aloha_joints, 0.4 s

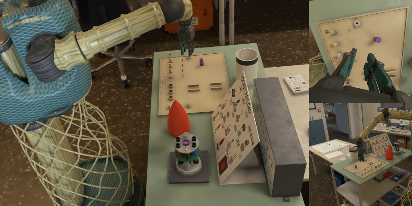R joints 102 -5 55 83 -70 -57 23, 694 242 140, -1 -1 -100, 81 -58 -1, 31. Torso joints 794. Base. Camera 419 -1478 1349, 2 74 -67, 98 -14 -13
[1.775, -0.084, 0.955, 1.447, -1.227, -0.996, 0.406, 0.28, 0.794, 0.000, 0.000, 0.000]

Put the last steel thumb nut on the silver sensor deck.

[1.656, -0.254, 0.960, 1.166, -1.209, -1.034, 0.390, 0.28, 0.796, 0.000, 0.000, 0.000]
